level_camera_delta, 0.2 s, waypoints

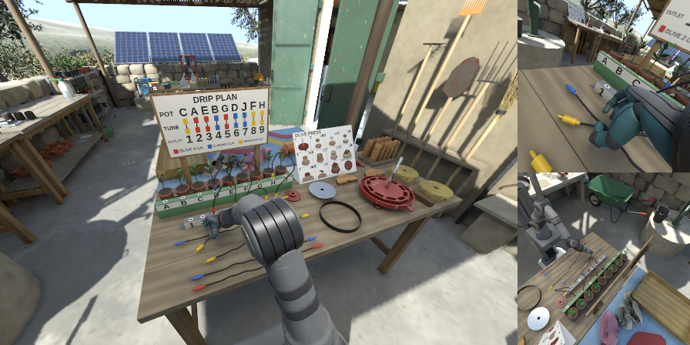R -198 614 464, -33 93 -18, -64 -8 77, 11, tips 15 23 90, 15 56 92, 5 37 62. Base. Head -20 34. Camera 1513, 0 57 82, 100 0 0

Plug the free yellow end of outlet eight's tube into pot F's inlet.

R478528490507478480499t500500500i500500500m500500500 B500499500
